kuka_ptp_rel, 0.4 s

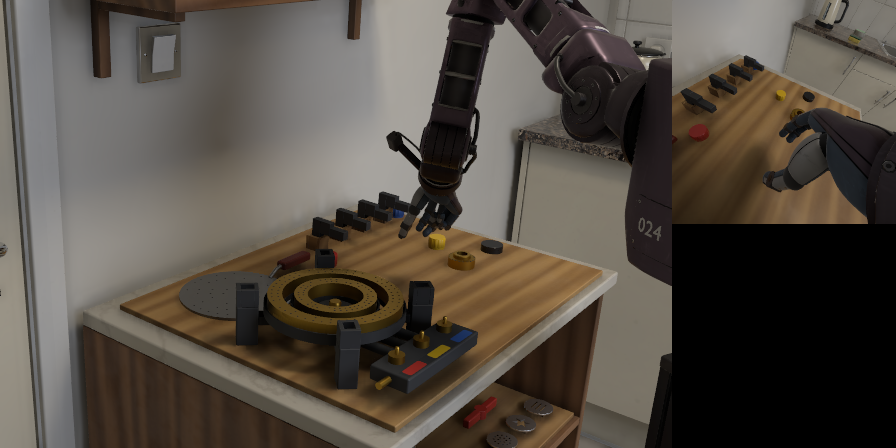R joints 12 123 -84 132 -137 51 31, 89 -527 118, 31 -28 -91, -88 -44 -17, 51, tips 13 10 104, 20 73 106, 5 74 105, -8 33 55, -18 33 49. Torso joints 760. Base. Camera 846 595 613, -45 -82 -34, -88 46 5

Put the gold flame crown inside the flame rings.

PTP_REL {A1 -4.01, A2 -2.75, A3 -10.79, A4 -12.87, A5 6.33, A6 -13.61, A7 -4.69}
GRIP(57.1)
